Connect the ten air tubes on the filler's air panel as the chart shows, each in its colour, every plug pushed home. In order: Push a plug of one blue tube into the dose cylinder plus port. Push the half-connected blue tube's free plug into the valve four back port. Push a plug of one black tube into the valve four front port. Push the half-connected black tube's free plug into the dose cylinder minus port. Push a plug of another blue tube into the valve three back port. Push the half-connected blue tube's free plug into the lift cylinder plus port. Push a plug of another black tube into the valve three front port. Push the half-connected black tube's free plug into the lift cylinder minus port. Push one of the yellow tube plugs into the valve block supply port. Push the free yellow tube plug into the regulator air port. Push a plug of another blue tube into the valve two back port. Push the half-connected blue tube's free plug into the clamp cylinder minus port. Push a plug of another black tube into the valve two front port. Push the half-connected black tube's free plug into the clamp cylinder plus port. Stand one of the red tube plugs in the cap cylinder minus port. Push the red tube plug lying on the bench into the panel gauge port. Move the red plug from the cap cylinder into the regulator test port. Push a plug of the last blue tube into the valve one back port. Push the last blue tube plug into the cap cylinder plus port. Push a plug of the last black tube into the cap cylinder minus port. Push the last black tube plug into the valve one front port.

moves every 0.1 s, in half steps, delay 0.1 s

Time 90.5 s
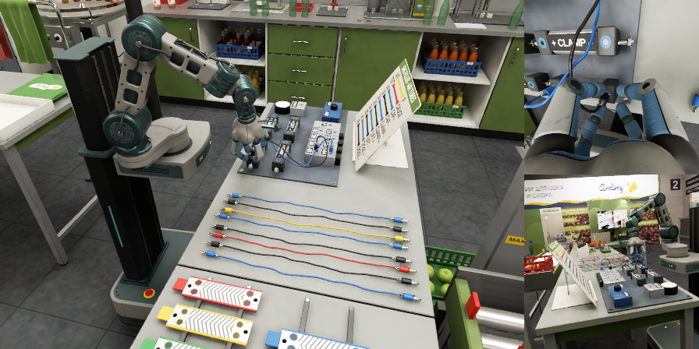C536 R491664505506597524415518451037t500470658i526500658m500526658r473500657e424565485

R491414469488492503500t500499500m500501500
R489428466490470502500t500503500
R491452469492446501500t500504500
R490468472492434501500
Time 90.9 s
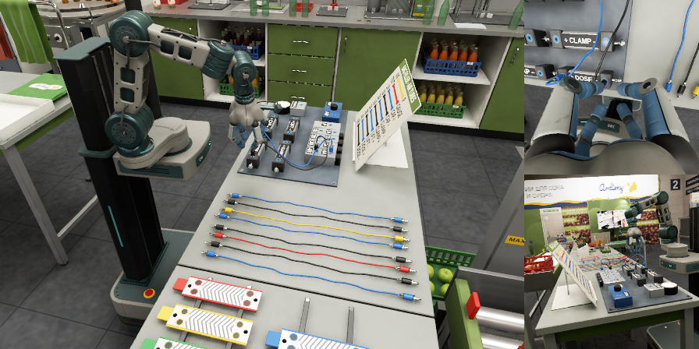C536 R488649499503598518423513437038t500470658i527500658m500527658r473500657e419563484

R488474473494432501500
R489480474494432501500e503504503
R489484476494432501500
R488486479495432498500
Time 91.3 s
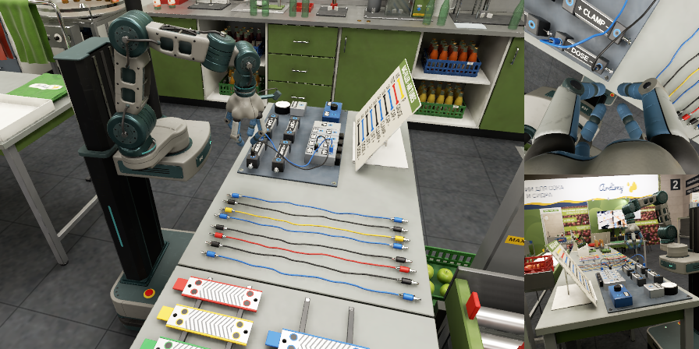C536 R486643493495599512464510407035t500473658i527500658m500527658r473500657e420563484

R490488478497434497500
R487490480497434497500
R485492481497432497500
R487492482496432495500
